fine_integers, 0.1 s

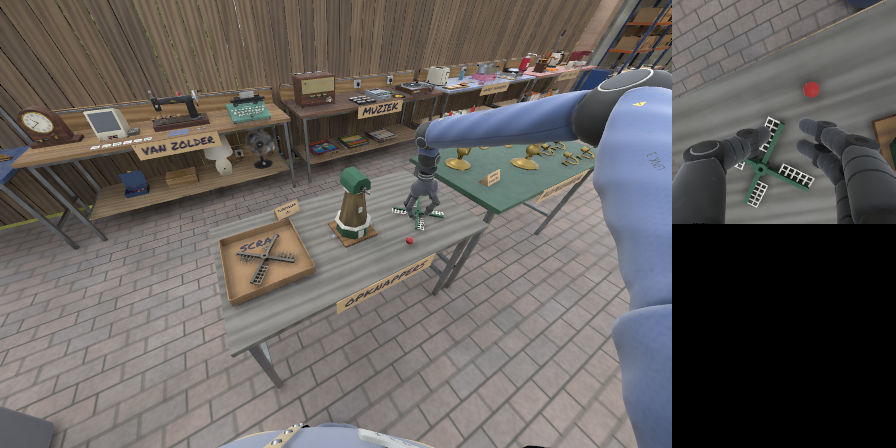R 927 -340 127, -1 -12 -99, -10 99 -12, 35, tips 0 -29 176, 15 28 178, -15 28 178. Base. Camera 141 -2 771, 73 4 -68, 5 -100 0
92694,-34029,12665,1562,-31129,1889,3469,0,-2930,17632,1517,2800,17845,-1517,2778,17778,0,0,0

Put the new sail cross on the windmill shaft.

97425,-35953,11776,462,-31404,1331,3532,0,-2927,17638,1517,2811,17839,-1517,2743,17773,-2,-1,-2
